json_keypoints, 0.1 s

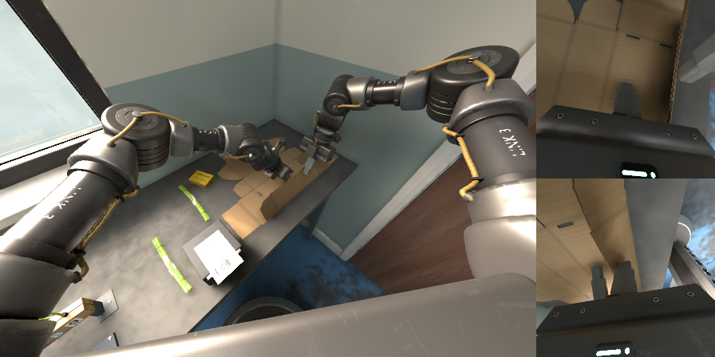R 559 -225 60, -19 28 -94, -81 -58 0, 0. L 596 -152 18, 34 -47 -81, -81 -58 0, 0. Base. Head -9 49. Camera 124 -10 553, 65 -10 -76, -15 -99 0
{"right": {"points": [582.5, -258.2, 173.0, 567.4, -219.2, 60.1, 551.1, -230.8, 60.0]}, "left": {"points": [555.2, -95.3, 115.7, 588.0, -157.8, 18.1, 604.3, -146.2, 18.2]}, "base": [0.0, 0.0, 0.000], "head": [-0.150, 0.862]}

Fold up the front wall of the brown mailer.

{"right": {"points": [563.2, -274.8, 190.7, 547.9, -235.6, 77.9, 531.5, -247.2, 77.8]}, "left": {"points": [556.7, -97.3, 108.7, 588.1, -159.0, 10.1, 604.5, -147.4, 10.1]}}
